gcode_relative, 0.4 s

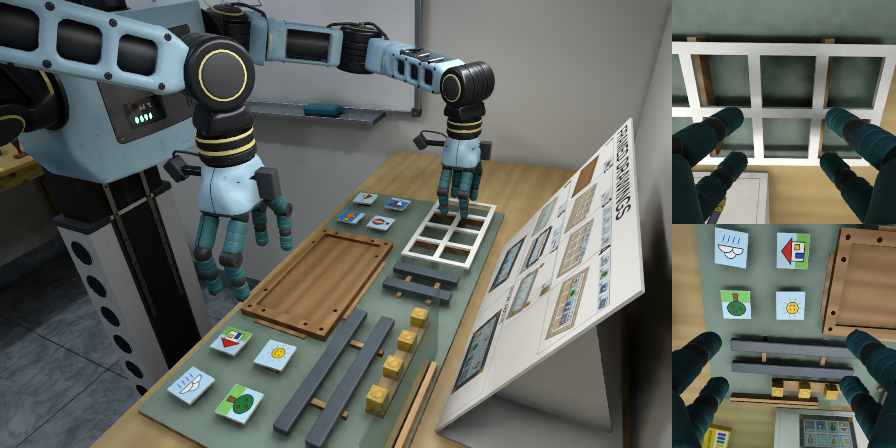R 403 -170 194, 0 0 -100, -8 100 0, 84, tips 19 -50 131, 19 50 131, -19 50 131, -19 -50 131. L 543 269 79, 0 0 -100, 0 100 0, 55, tips 19 36 131, 19 -35 131, -19 -35 131, -19 35 131. Base. Camera 720 -497 492, -44 74 -50, 88 47 -9

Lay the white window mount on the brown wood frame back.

T1 G91 G1 X0.0 Y0.0 Z0.6 A0.0 B0.0 C0.0 S84.9
T2 G91 G1 X-2.3 Y2.0 Z-22.3 A0.0 B0.0 C0.0 S55.4
